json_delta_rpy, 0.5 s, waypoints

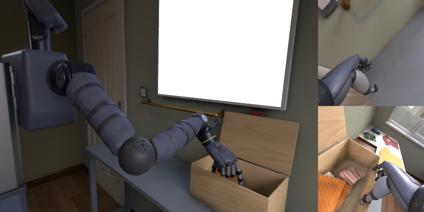R 417 -617 151, 17 -3 -98, -20 -98 -1, 66, tips 15 -8 124, 15 102 125, 6 43 74, -10 40 66, -22 39 59. L 580 241 150, 6 -2 -100, -92 39 -6, 52, tips 14 -14 124, 21 -80 126, 4 -80 126, -12 -81 121, -28 -83 109. Camera -224 -815 506, 77 62 -15, 63 -77 1

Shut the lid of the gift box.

{"right": {"position": {"x": -2.7, "y": 0.4, "z": -3.3}, "thumb": {"thumb_x": 0.0, "thumb_y": -0.2, "thumb_z": 0.4}, "index": {"index_x": 0.0, "index_y": 0.3, "index_z": 0.8}, "middle": {"middle_x": 0.0, "middle_y": 0.0, "middle_z": 0.1}, "little": {"little_x": 0.2, "little_y": 0.0, "little_z": 0.1}}, "left": {"position": {"x": 0.1, "y": 0.0, "z": -0.1}, "thumb": {"thumb_x": 0.1, "thumb_y": -0.2, "thumb_z": 0.0}, "index": {"index_x": 0.0, "index_y": -0.2, "index_z": 0.0}, "middle": {"middle_x": 0.0, "middle_y": 0.3, "middle_z": 0.0}, "ring": {"ring_x": 0.0, "ring_y": -0.2, "ring_z": 0.0}, "little": {"little_x": 0.1, "little_y": -0.1, "little_z": 0.0}}}
